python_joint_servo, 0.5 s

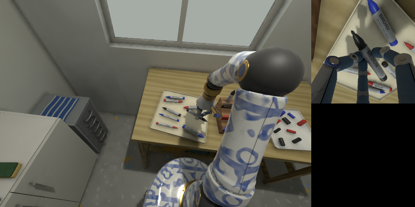R joints 7 27 3 113 -1 40 -90, 474 -26 96, -2 2 -100, 6 100 1, 12, tips 0 -9 146, 22 13 147, -7 3 146. Torso joints 533. Base. Camera 14 161 750, 61 8 -79, 13 -99 0
arm.servo_j([0.114, 0.480, 0.048, 1.979, -0.011, 0.705, -1.574])
arm.gripper.move(0.012)
arm.move_thumb(0.000, -0.009, 0.146)
arm.move_index(0.022, 0.013, 0.147)
arm.move_middle(-0.007, 0.003, 0.146)
torso.move(0.533)
base.move(0.000, 0.000, 0.000)

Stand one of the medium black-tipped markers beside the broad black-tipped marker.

arm.servo_j([0.136, 0.391, -0.043, 1.739, 0.119, 1.133, -1.386])
arm.gripper.move(0.000)
arm.move_thumb(0.000, -0.005, 0.145)
arm.move_index(0.015, 0.008, 0.144)
arm.move_middle(-0.002, 0.001, 0.143)
